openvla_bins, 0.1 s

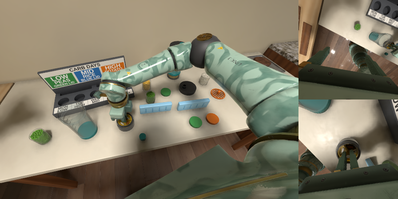R -112 84 547, 0 63 78, 7 -78 63, 11. L -465 33 197, 0 63 78, 90 -34 28, 110. Base. Head -26 51. Camera 530, 0 -63 -78

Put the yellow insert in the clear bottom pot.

128 130 131 128 128 128 0 128 128 128 128 128 128 255 128 128 128 128 128
